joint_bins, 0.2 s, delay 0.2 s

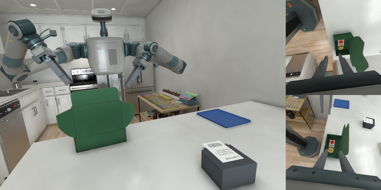R joints 63 45 -40 97 96 -101 -43, 614 -238 1260, -2 50 -86, 100 1 -2, 45. L joints 58 40 -53 119 89 -79 -21, 521 60 1200, -1 -62 -79, 100 0 -2, 45. Torso joints 928. Base. Camera 1368 -119 1325, -93 30 -22, 32 95 -6

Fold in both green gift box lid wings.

133 120 125 109 122 128 117 89 135 117 128 94 131 124 105 89 128 128 128 128
